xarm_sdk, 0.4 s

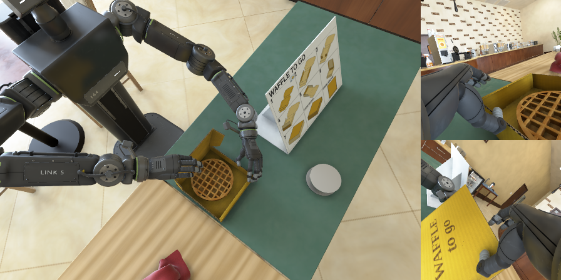R 584 -88 223, 29 30 -91, 64 64 42, 61, tips 12 9 91, 17 75 106, 3 89 105, -10 83 102, -20 66 88. L 705 42 64, 12 -71 -69, -82 32 -48, 65, tips 14 -12 91, 17 -88 105, 4 -90 106, -10 -90 102, -24 -88 86. Base. Camera 796 -167 826, -31 29 -91, 80 59 -8
right.set_servo_cartesian([584.1, -88.4, 222.9, 155.3, -0.1, 135.2])
right.set_gripper_position(638)
right.move_thumb(12.4, 9.0, 91.2)
right.move_index(17.3, 74.9, 105.8)
right.move_middle(3.4, 89.3, 105.1)
right.move_ring(-10.3, 83.4, 101.6)
right.move_little(-20.2, 65.9, 88.1)
left.set_servo_cartesian([705.2, 41.7, 64.0, -145.3, -33.1, -132.1])
left.set_gripper_position(682)
left.move_thumb(14.4, -11.6, 90.7)
left.move_index(17.3, -87.8, 104.6)
left.move_middle(3.6, -90.0, 105.8)
left.move_ring(-10.4, -89.8, 102.1)
left.move_little(-23.9, -87.7, 85.9)
base.move(0.0, 0.0, 0.0)

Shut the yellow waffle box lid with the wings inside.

right.set_servo_cartesian([643.9, -91.2, 206.8, 155.0, -0.1, 131.2])
right.set_gripper_position(635)
right.move_thumb(12.9, 9.9, 91.2)
right.move_middle(3.5, 89.2, 104.8)
right.move_ring(-10.2, 82.8, 101.5)
right.move_little(-20.3, 66.0, 88.1)
left.set_servo_cartesian([704.6, 40.8, 60.7, -145.2, -33.0, -132.2])
left.set_gripper_position(699)
left.move_thumb(13.0, -10.2, 91.0)
left.move_index(17.8, -89.3, 104.3)
left.move_middle(3.6, -90.1, 105.7)
left.move_ring(-10.4, -89.9, 102.0)
left.move_little(-23.2, -88.1, 85.5)
base.move(0.1, 0.1, 0.0)
